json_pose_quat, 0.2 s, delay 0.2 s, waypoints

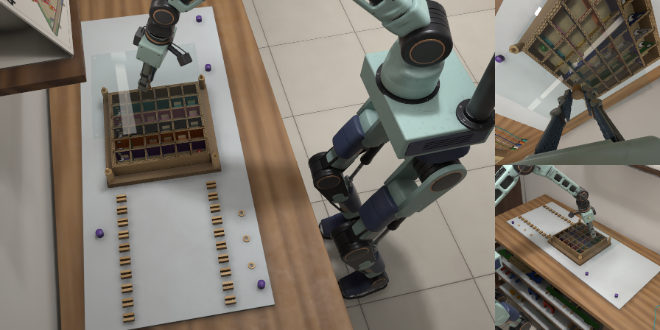R 634 -226 140, 27 -16 -95, 50 87 -1, 26. Base. Camera 602 793 1231, -12 -54 -83, -97 22 0
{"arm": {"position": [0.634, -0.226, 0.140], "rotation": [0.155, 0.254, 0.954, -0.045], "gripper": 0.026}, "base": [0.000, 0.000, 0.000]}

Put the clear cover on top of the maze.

{"arm": {"position": [0.626, -0.145, 0.137], "rotation": [0.155, 0.256, 0.953, -0.042], "gripper": 0.000}}
